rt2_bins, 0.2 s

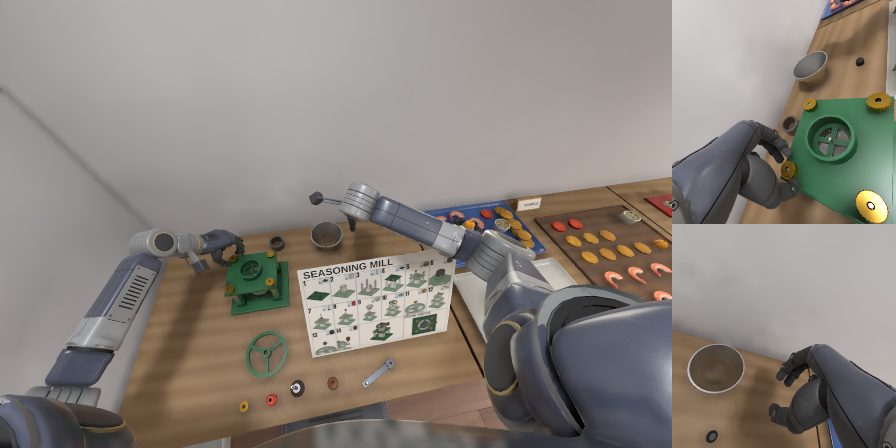R 523 -138 223, 0 0 -100, 93 -37 0, 32, tips 15 23 124, 24 70 125, 6 70 126, -10 40 66, -21 39 59. L 511 250 137, 0 1 -100, -72 70 0, 31, tips 15 -24 125, 23 -70 126, 6 -69 125, -10 -40 64, -21 -39 59. Base. Camera 108 -12 761, 61 -10 -79, -17 -99 0

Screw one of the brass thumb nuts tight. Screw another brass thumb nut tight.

0 128 128 128 128 128 128 171 128 128 128 128 128 128 128 128 128 128 128 128 128 128 128 128 128 128 128 126 204 173 128 128 128 128 128 128 128 128 128 128 128 129 128 128 128 128 128 128
